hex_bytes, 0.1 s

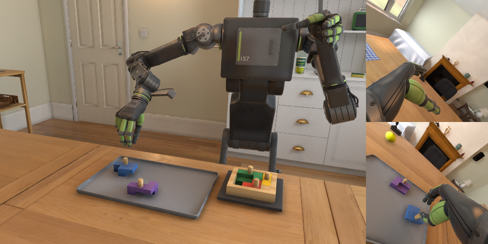R -166 349 890, -12 98 -16, -36 -19 -91, 27, tips 15 26 125, 24 68 126, 6 68 125, -10 40 66, -21 39 59. L 300 -12 744, -86 18 -49, -49 2 87, 96, tips 15 12 123, 21 -106 124, 4 -106 125, -13 -107 122, -28 -104 102. Camera 1226, 1 30 95, 100 -2 0

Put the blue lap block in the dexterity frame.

7947F782C85F8158C2B7C800800800800800800800800800800800800800800800800800800800800800000800800800800800800800800800800800800800800800
